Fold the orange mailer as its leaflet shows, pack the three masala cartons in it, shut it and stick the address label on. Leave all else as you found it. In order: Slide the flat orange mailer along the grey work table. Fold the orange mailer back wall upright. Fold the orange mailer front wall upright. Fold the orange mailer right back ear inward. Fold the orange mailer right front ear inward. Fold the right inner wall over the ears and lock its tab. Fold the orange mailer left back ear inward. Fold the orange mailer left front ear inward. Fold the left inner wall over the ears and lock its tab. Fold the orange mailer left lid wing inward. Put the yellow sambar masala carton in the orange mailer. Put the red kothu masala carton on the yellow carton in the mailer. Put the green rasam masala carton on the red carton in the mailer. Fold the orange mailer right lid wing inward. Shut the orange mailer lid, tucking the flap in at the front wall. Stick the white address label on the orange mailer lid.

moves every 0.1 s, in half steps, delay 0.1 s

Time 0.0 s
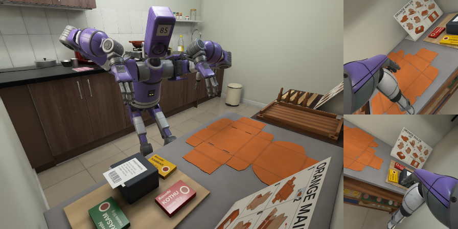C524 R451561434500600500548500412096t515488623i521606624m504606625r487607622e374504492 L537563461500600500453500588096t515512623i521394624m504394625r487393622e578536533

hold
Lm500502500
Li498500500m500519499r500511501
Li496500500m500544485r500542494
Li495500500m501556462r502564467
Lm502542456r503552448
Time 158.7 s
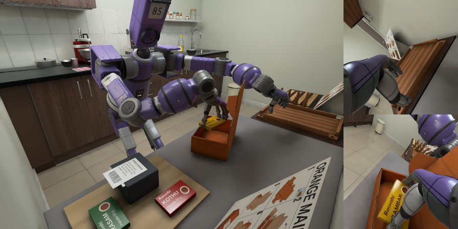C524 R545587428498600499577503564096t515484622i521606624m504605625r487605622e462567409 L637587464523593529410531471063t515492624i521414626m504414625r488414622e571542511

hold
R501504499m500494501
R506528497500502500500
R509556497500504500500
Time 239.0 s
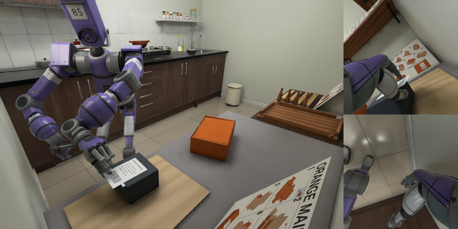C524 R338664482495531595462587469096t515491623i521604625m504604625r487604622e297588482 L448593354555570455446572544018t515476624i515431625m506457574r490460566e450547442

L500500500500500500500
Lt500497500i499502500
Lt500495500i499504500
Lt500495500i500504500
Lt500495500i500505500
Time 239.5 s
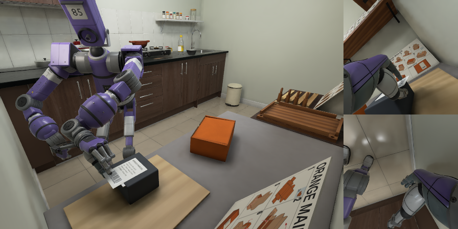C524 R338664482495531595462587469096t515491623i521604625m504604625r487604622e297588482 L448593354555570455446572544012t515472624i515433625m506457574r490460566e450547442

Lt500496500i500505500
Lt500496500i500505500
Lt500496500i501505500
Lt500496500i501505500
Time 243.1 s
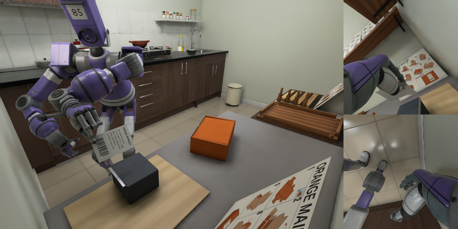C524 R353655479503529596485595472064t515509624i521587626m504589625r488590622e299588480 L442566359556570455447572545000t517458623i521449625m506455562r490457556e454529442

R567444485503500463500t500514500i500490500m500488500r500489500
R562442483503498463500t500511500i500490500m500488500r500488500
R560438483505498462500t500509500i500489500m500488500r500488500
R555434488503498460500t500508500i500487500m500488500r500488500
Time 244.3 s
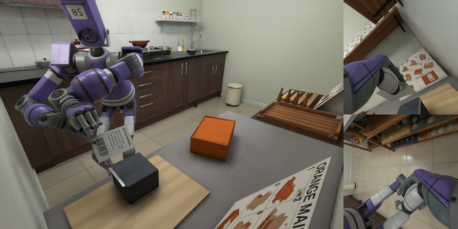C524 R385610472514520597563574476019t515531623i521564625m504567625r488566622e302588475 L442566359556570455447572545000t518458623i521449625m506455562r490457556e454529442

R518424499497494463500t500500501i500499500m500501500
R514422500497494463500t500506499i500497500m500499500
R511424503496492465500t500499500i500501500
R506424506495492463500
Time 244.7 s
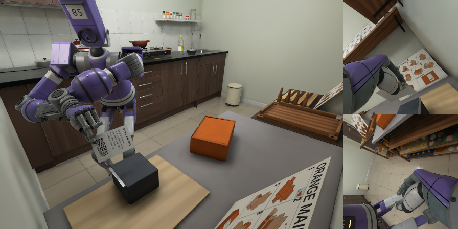C524 R388594472514520597581554477015t515534623i521562625m504566625r488566622e303588475 L442566359556570455447572545000t518458623i521449625m506455562r490457556e454529442

R503426506495492463500
R499426507495492463500
R496426510493492465500
R491428514495490466500
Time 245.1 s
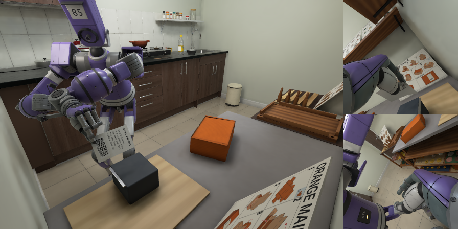C524 R388578474514521597594528480020t515529624i521565625m504565625r488566622e303588474 L442566359556570455447572545000t518458623i521449625m506455562r490457556e454529442

R489430514493490465500
R484432515493490465500
R483438517493492467500
R489462511494494480500
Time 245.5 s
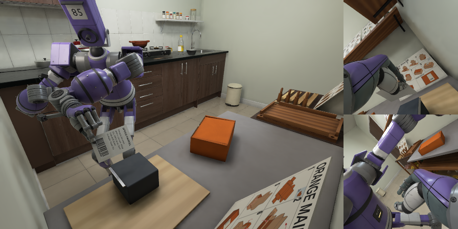C524 R385563477513524596599503486020t515529624i521565625m504565625r488566622e304588474 L442566359556570455447572545000t518458623i521449625m506455562r490457556e454529442

hold
hold
hold
hold
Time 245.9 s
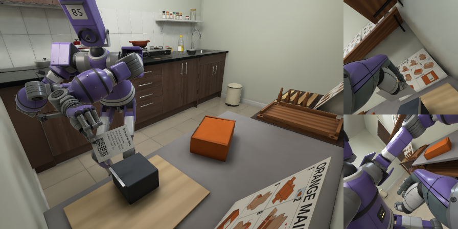C524 R384562477512524596599500488020t515529624i521565625m504565625r488566622e304588474 L442566359556570455447572545000t518458623i521449625m506455562r490457556e454529442

hold
B501500505
B503499513
B506497522
B508496530
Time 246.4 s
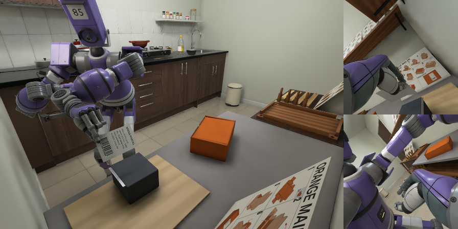C524 R386562477510524597599500490020t515529624i521565625m504565625r488566622e305588472 L447566359557570456445572543000t518458623i521449625m506455562r490457556e456529443

B510496538
B512495546
B513495554
R499500499 B515494560
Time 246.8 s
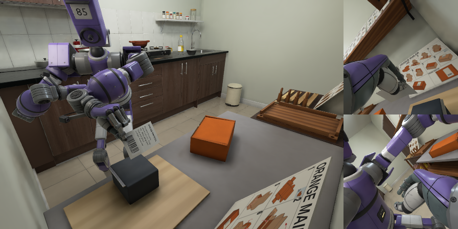C524 R393562470496524597600500504020t515529624i521565625m504565625r488566622e314588454 L470566363562570465440572535000t518458623i521449625m506455562r490457556e468529448

B517493567
B518493572
B519493576
B520493578
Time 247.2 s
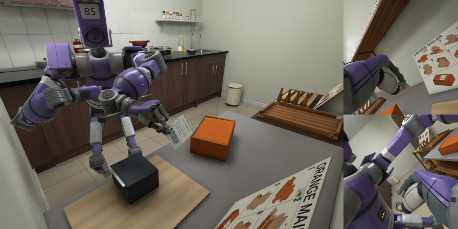C524 R403562465478524595597500522020t515529624i521565625m504565625r488566622e326588437 L498566373568570477434572524000t518458623i521449625m506455562r490457556e479529455

B521492582
B521492583
B521492583
B521492583
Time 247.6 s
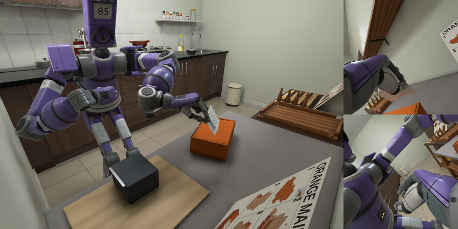C524 R420562460453524585588500548020t515529624i521565625m504565625r488566622e357588410 L537566398572570496430572505000t518458623i521449625m506455562r490457556e498529473

B521492581
B520493578
B519493573
B518493571
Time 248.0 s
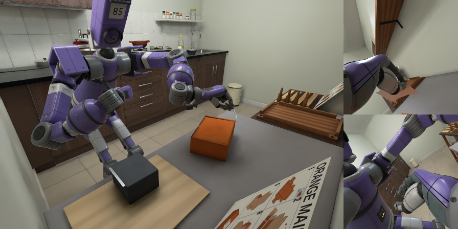C524 R436562459435524572574500567020t515529624i521565625m504565625r488566622e386588396 L564566426571570513431572489000t518458623i521449625m506455562r490457556e508529490

B516493565
B514494557
B513495551
B511496542
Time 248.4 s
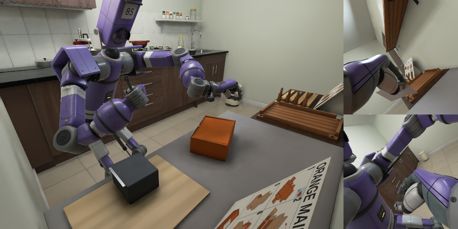C524 R447562461423524559561500579020t515529624i521565625m504565625r488566622e409588391 L579566451567570525434572477000t518458623i521449625m506455562r490457556e513529504

B509496536
B506497527
B504498519
B502499509
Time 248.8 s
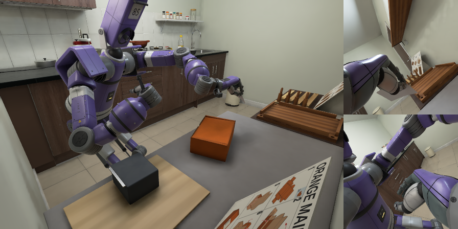C524 R452562463418524552554500584020t515529624i521565625m504565625r488566622e421588389 L584566465565570531437572471000t518458623i521449625m506455562r490457556e514529512

hold
hold
hold
hold
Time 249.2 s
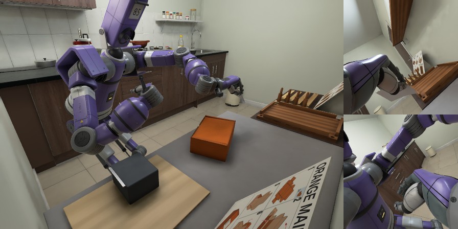C524 R452562463418524552553500585020t515529624i521565625m504565625r488566622e421588389 L585566465565570531437572471000t518458623i521449625m506455562r490457556e514529512

R506502497499502499500 L501502496499502501500
R533514490492510491500 L503510475492512500500
R561526482486516483500 L503520452483524500500
R575530474482520479500 L502524439477530500500
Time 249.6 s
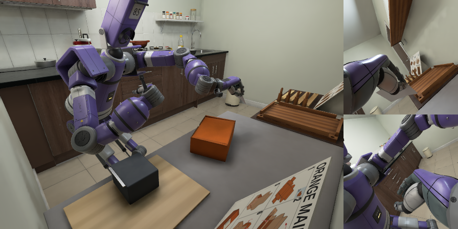C524 R459565462423532555559501581020t515529624i521565625m504565625r488566622e423587389 L585568460567572521434570472000t518458623i521449625m506455562r490457556e514531512

R575530468479522479500 L500522441476530501500
R574526464479520479500 L496516442476528501500e501506504
R572524460479520479500 L495514441476528501500
R570522454479518479500 L492510441475528500500
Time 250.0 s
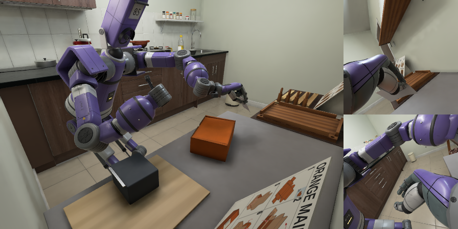C524 R476571454438552560571502571020t515529624i521565625m504565625r488566622e428583387 L585572446568573494428564475000t518458623i521449625m506455562r490457556e514533513

R567522448476518479500 L490508445475528500500
R565518444475518480500 L486506446476528501500
R564514440475516480500 L485502448476528501500e503508509
R561512434475516480500 L482498448475528500500e501504510
